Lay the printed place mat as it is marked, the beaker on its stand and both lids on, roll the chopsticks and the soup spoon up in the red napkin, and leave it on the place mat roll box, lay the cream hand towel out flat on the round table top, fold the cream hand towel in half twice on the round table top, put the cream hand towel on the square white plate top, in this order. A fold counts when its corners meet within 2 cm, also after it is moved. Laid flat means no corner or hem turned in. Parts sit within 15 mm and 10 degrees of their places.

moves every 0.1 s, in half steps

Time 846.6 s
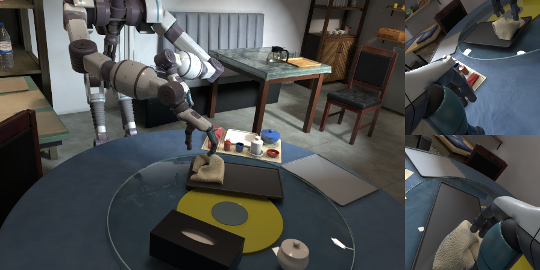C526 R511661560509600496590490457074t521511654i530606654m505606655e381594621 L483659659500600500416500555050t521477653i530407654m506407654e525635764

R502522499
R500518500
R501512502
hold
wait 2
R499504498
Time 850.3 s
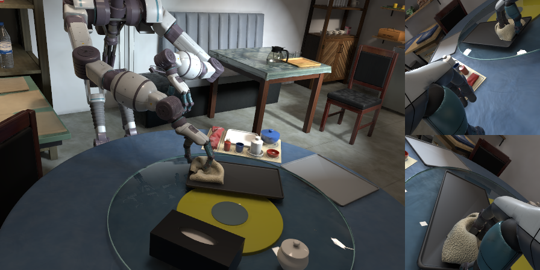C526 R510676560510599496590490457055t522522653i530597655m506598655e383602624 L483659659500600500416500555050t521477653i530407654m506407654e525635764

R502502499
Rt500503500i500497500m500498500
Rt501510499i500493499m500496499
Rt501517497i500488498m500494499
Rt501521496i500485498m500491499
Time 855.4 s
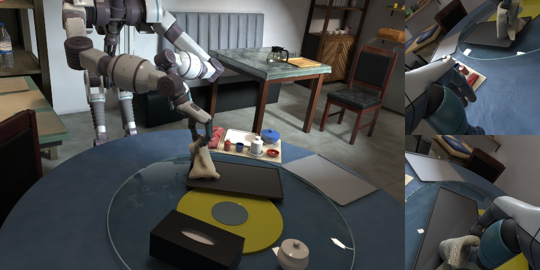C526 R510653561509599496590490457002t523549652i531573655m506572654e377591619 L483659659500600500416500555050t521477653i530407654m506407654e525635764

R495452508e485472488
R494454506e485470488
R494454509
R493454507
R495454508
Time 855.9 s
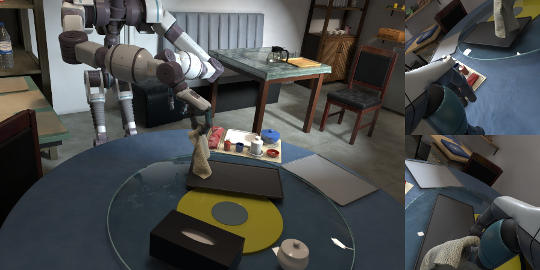C526 R509640563509599496590490457002t523549652i531573655m506572654e373585616 L483659659500600500416500555050t521477653i530407654m506407654e525635764

R494452506
R494454509
R492454510
R490456511
R490458511499500498500e480476491
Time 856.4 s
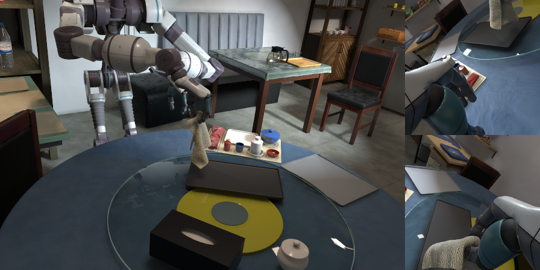C526 R507629566510599496590490457002t523549652i531573655m506572654e370580614 L483659659500600500416500555050t521477653i530407654m506407654e525635764

R494476509
hold
R500500500
hold
hold
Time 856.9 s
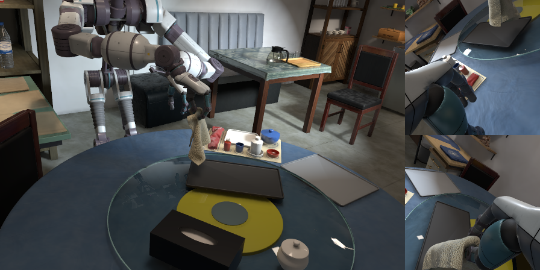C526 R506627566510599495590489457002t523549652i531573655m506572654e368577613 L483659659500600500416500555050t521477653i530407654m506407654e525635764

hold
hold
R493486507499502498500
R485472517
R478460521498502497500
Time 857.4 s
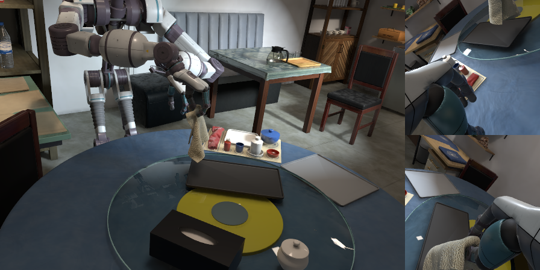C526 R504623569511599495589488456002t523549652i531573655m506572654e365576612 L483659659500600500416500555050t521477653i530407654m506407654e525635764

R478462524498502494500
R478464524498502494500
R480466525499502496500
R480464525498502497500e467480493
R478466524498502497500e465480494
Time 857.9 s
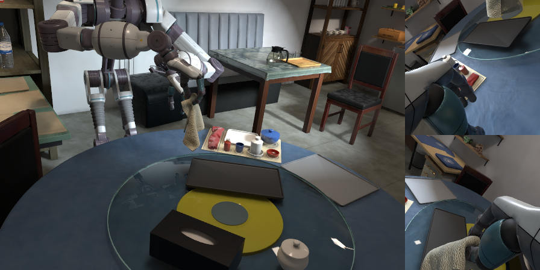C526 R499614575515599492587483455002t523549652i531573655m506572654e356573610 L483659659500600500416500555050t521477653i530407654m506407654e525635764

R476468525498502497500e465484494
R476470525499504496500
R474476526499504496500
R473478527498504497500
R469484530498502497500
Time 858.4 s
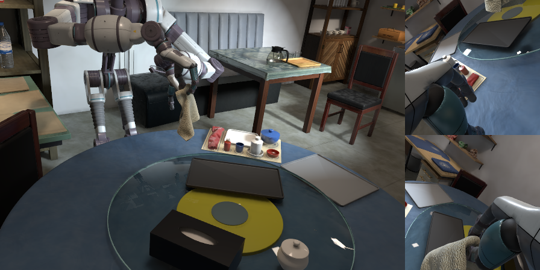C526 R493607581518598489585479452002t523550652i531573655m506572654e347571609 L483659659500600500416500555050t521477653i530407654m506407654e525635764

R466490532498504497500
R466492532499504496500
R466494532498504497500e460498500
R466494532498504497500e460496500
R464490533498504497500e462496501
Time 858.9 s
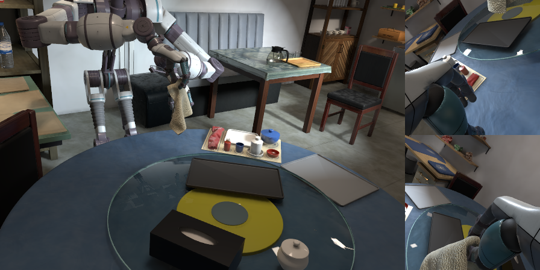C526 R484605589522597486583474450002t522550652i531573655m506572654e336571609 L483659659500600500416500555050t521477653i530407654m506407654e525635764

R465494535501504497500e465502501
R466492532498504497500
R468494531498504497500
R468494528
R473492525499502498500
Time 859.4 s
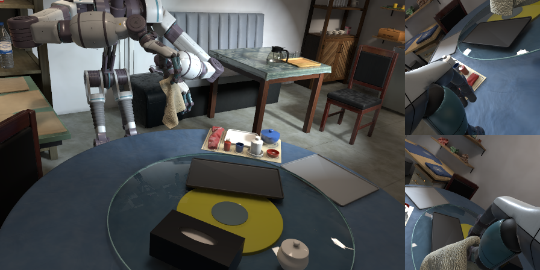C526 R476603597524596484580472448002t522550652i531573655m506572654e327572610 L483659659500600500416500555050t521477653i530407654m506407654e525635764

R477494520499504498500
R484498515
R492498510
R498500504500500500500
hold
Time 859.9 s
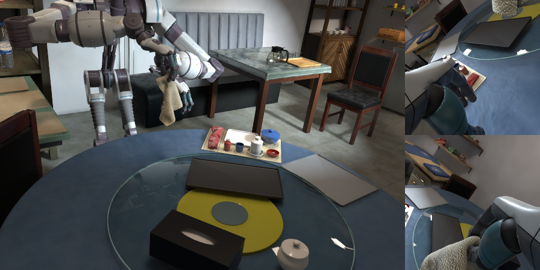C526 R473602600524596483579470446002t522550652i531573655m506572654e324573610 L483659659500600500416500555050t521477653i530407654m506407654e525635764

hold
hold
hold
hold
hold
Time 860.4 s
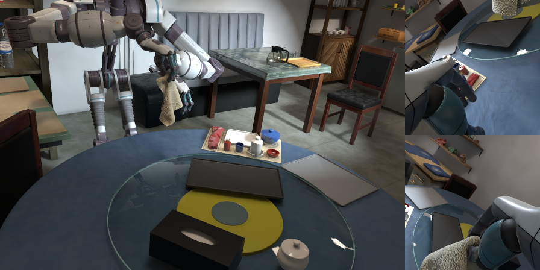C526 R473602600524596483579471446002t522550652i531573655m506572654e324573610 L483659659500600500416500555050t521477653i530407654m506407654e525635764

hold
hold
hold
hold
L500498500498502497500
L499494498494506494500
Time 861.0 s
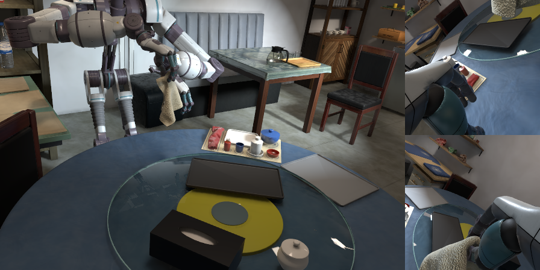C526 R473603600524596484579471446002t522550652i531573655m506572654e324573610 L483659659501600499417501556050t521477653i530407654m506407654e525635764

L499490498489510490500t500495500i500503500m500501500
R498500501 L499486496484512487500t500499500i500501500
L501484497483514485500t500498500
L499482496480516484500t500492499i500504500m500503500
L499482496480516484500t500501500i500499500m500499500e515482531
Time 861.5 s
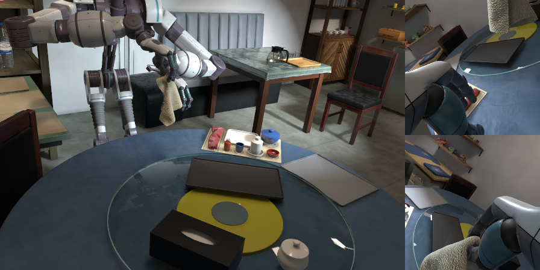C526 R473603600524596484579471446002t522550652i531573655m506572654e324573610 L484655657512598484425520563041t522471653i530411654m506409654e528632769

L499484496480516484500t500496500i500503500m500501500e515482531
L501484494480516484500t500504500i500499500e514484532
L499486496479516483500t500502500e510488534
L499484496479516483500
R500498500 L501484497480516484500
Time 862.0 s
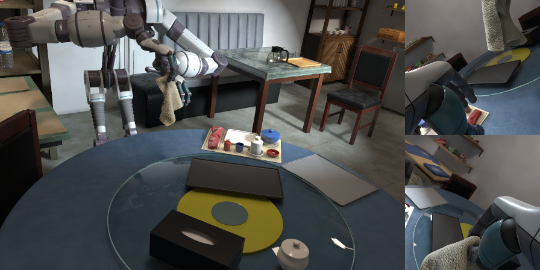C526 R473602600524596484579471446002t522550652i531573655m506572654e324573610 L484651655523591465439541568044t521474653i530410654m506409654e531629777

L501484494480516484500
L501484494480516484500
L501486494479514483500
L502486496479516483500
L501486494479516485500e510482534
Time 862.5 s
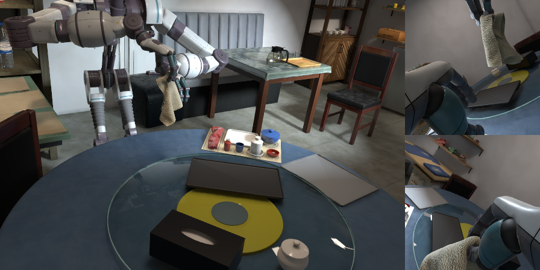C526 R473603600524596484579471446002t522550652i531573655m506572654e324573610 L485646653530579447456561566044t521474653i530410654m506409654e533626786

L502484496479516485500
L501488494480516484500
L502488496483514485500
L502490496486510490500
L501494497491508494500
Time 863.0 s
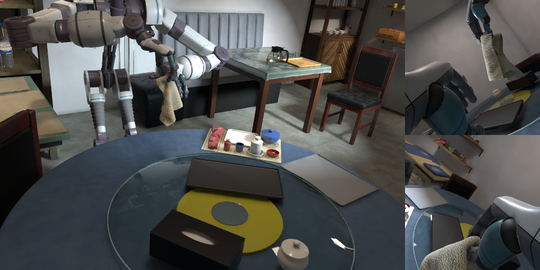C526 R473602600524596484579471446002t522550652i531573655m506572654e324573610 L485642651531567433471574561045t521474653i530410654m506409654e534623793

L502498499495504496500
hold
L500500500
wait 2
L499500498498500501500t500497500i500503500m500503500
R500500500500502500500 L498500497497498502500t500496500i500504500m500504500
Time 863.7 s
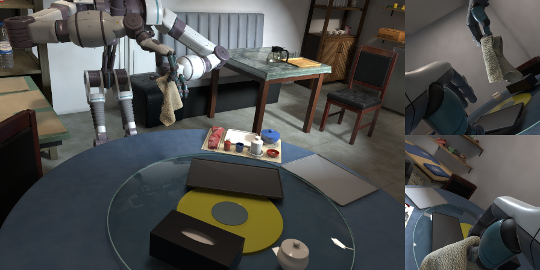C526 R473602600524596483579471446002t522550652i531573655m506572654e324573610 L485642651531566431473575560043t521474653i530410654m506410654e534622794

L497500495493494507500t500500501i500499500m500499500
R500500500500504500500 L497498495489492509500t500495500i500502500m500501500
R500500500500506500500e502494499 L496498491486492512500t500499500i500501500
R501500502499506498500 L495498489483490514500t500496499m500501500e480532484
R501498502499506498500 L492500488481488515500t500491498i500505499m500503499e477538479
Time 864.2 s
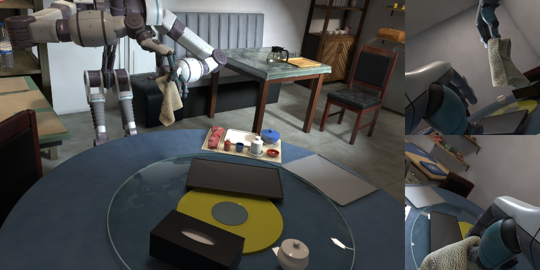C526 R473603600524596483577471444002t522550652i531573655m506572654e325572610 L484642649530562428464578552037t522470653i530413654m506412654e531628792

R500500500500508500500 L492500488481486515500t500501500i500499500m500499500
R499498498500510500500 L491498487481486515500t500498500i500502500m500501500
R500498500500512500500 L491498487481486515500t500505501i500499501
R501500502500512500500 L492498488479488516500m500501501
R501500502500512500500 L494498487479488516500i500499500
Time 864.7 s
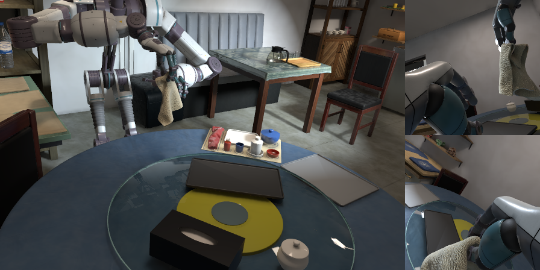C526 R473602600523595481572470437002t522550652i531573655m506572654e327573609 L482641645531552421447579531034t522469653i530414655m506413654e523640787

R502500499500514500500 L492500488479488516500e466540477
R500500500500514500500 L493498486481486515500e465538472
R501500502498514501500 L491500487481486515500e463538472
R501500502498512501500 L491498487481486515500
R501500502500512500500 L491500487481488515500
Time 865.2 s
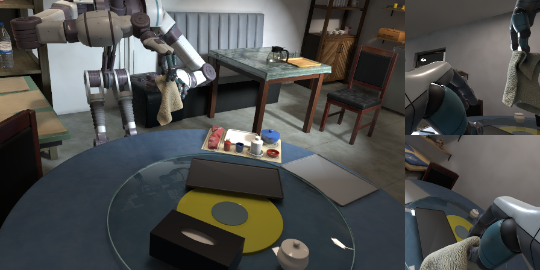C526 R473602600520595478564470429002t521550652i531573655m506572654e331573609 L480640642534543416434574511036t521470653i530414654m506413655e514649781

R500500500500514500500 L493498486479488516500
R500500500500514500500 L491500487479486516500
R501500502500514500500 L491500487481486515500
R501500502498514501500 L490498485481486515500e458532468
R501500502498514501500 L490498485481488515500e459528467
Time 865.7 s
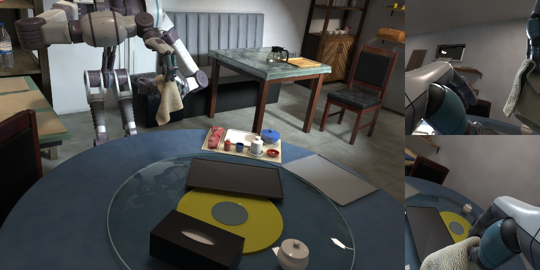C526 R473602600517595476555470422002t521550652i531573655m506573654e336573609 L479639638538532413424565491036t521470653i530414654m506413655e503659774

R502500499500514500500 L491498487482488516500e458528468
R502500499500514500500 L491500487482488516500e453528468
R500498500500514500500 L493498486479486516500e452526467
R501500502500512500500 L491498487479486516500e452524467
R500500500500512500500 L490498485481486515500
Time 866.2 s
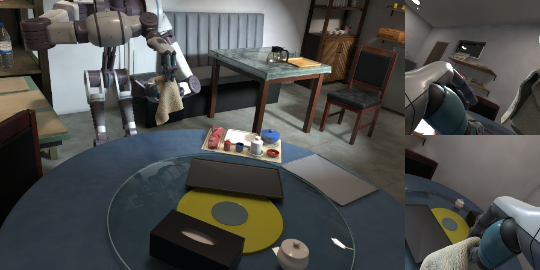C526 R473602600515595474546470416002t520550652i531573655m506573654e340573609 L477638635543524413419552474036t521470653i530414654m506413655e492665766

R500500500498514501500 L490498485481488515500
R500500500498514501500e522492500 L492500484482488516500
R503500501500512500500 L491498487480488518500
R503498501500510500500 L490498485479486516500e434526472
R501500502500508500500 L490498485481486515500e418532477
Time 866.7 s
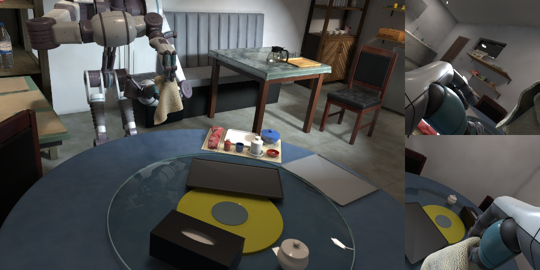C526 R473602600512595473536470412002t520550652i531572654m506573654e345572609 L475637631551515415416532456036t522470653i530414654m506413655e478671758

R498500501500508500500 L490498485481488515500e424526475
R497500499500508500500 L491498487483488514500e444514472
L494498487484490513500e460506471
R503500501498504501500 L495500489488492510500e469504475
L496500493491494508500e479502483
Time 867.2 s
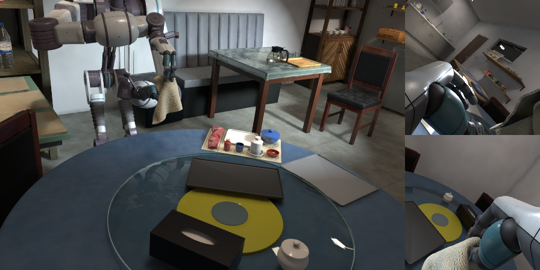C526 R473602600511595472532470410002t520550652i531572654m506573654e347572609 L473637627557509418418516445036t522470653i530414654m506413655e465675752

R500500500500502500500 L498498497494496506500
R500498500
L500500500
hold
hold
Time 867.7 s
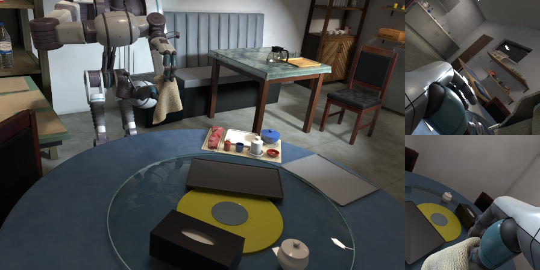C526 R473602600510595472531470410002t520550652i531572654m506573654e348572609 L473637627558508419419512443036t522470653i530414654m506413655e463675750

hold
hold
hold
hold
hold
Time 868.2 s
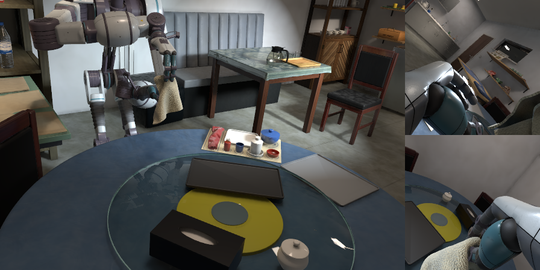C526 R473602600510595472531470410002t520550652i531572654m506573654e348572609 L473637627558508419419512443036t521470653i530414654m506413655e463675750

hold
hold
hold
hold
hold
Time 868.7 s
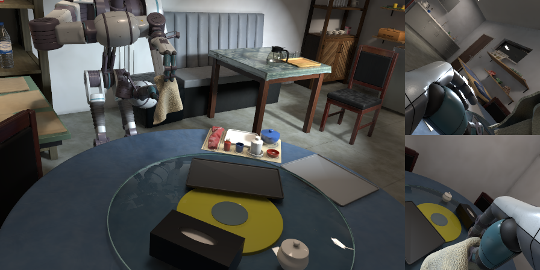C526 R473602600510595472531470410002t520550652i531572654m506573654e348572609 L473637627558508419419512443036t522470653i530414654m506413655e463675750

hold
hold
hold
hold
hold
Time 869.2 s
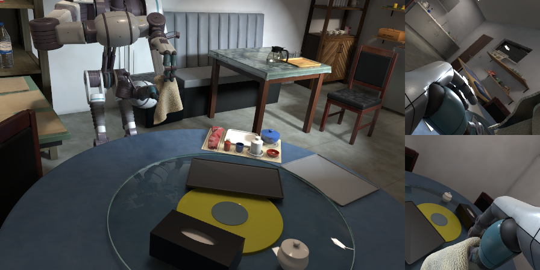C526 R473602600510595472531470410002t520550652i531572654m506573654e348572609 L473637627558508419419512443036t521470653i530414654m506413655e463675750

hold
hold
hold
hold
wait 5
L501500497499498496500
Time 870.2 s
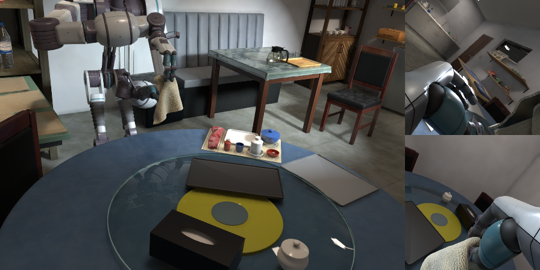C526 R473602600510595472531470410002t520550652i531572654m506573654e348572609 L473637627558508419419512443036t522470653i530414654m506413655e463675750

L504502495497498492500
L508506490497498488500
L510508486496498483500
L512508485496496479500
L512508482496496476500
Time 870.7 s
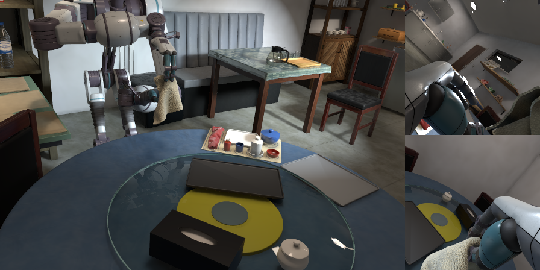C526 R473602600510595472531470410002t520550652i531572654m506573654e348572609 L475638624561497421423521440036t522470653i530414654m506413655e465674749

L514508481496496476500
L514508481496496479500
L513506484496496483500
L512504485497498488500
L512500485
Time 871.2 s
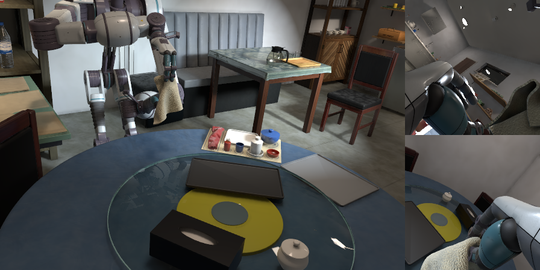C526 R473602600510595472531470410002t520550652i531572654m506573654e348572609 L479638620562486423429530437036t522470653i530414654m506413655e469671745

L509500485
L509498485500500500500
L509500485e508492487
L512498485
L512496485
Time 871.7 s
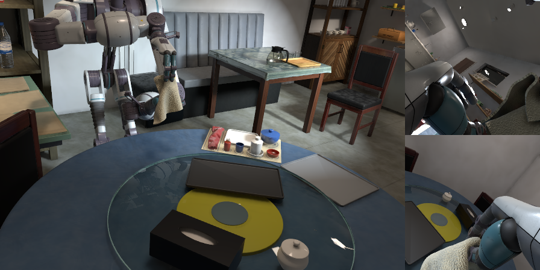C526 R473602600510595472531470410002t520550652i531572654m506573654e348572609 L482638616562485423429531437036t522470653i530414654m506413655e471670742

L510498486
L510498486
L510498486
L508498487
L506500491
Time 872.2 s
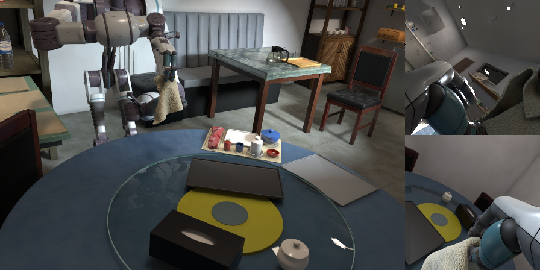C526 R473602600510595472531470410002t520550652i531572654m506573654e348572609 L484638612562485423429531437036t522470653i530414654m506413655e471669740

L506500494
hold
hold
L500500500
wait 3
L503498501
L507496503
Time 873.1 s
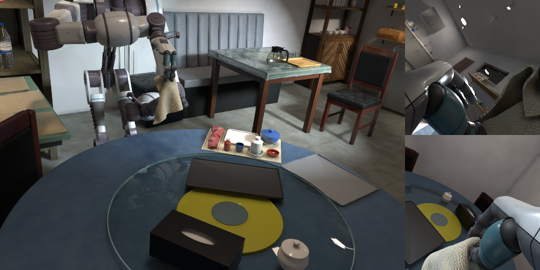C526 R473602600510595472531470410002t520550652i531572654m506573654e348572609 L485637612562485423429531437036t522470653i530414654m506413655e471668739

L508496505
L508498505
L508496505
L508494505
L508494505
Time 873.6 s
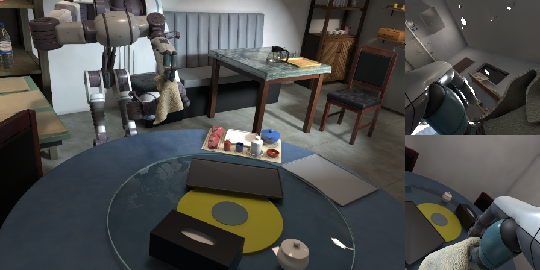C526 R473602600510595472531470410002t520550652i531572654m506573654e348572609 L487636613562485423429531437036t522470653i530414654m506413655e472668740

L508494505
L507492503
L507492503
L507492503
L507492503
